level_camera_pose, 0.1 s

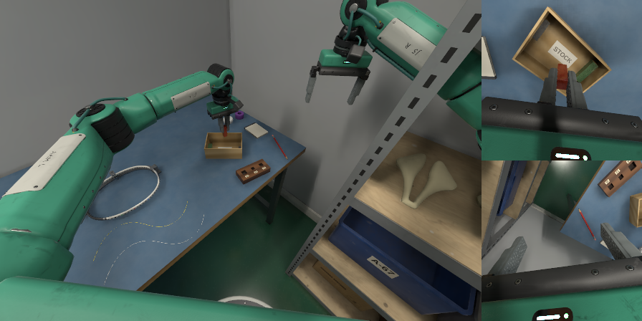R 257 269 502, 0 100 0, -99 0 10, 110. L -67 468 626, 0 100 0, -86 0 -51, 14. Camera 596, 0 73 69, 100 0 0
R564567376500600500401500510110 L483617407500600500414500449014

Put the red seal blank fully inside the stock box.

R564567375 L482617407500600500414500449001
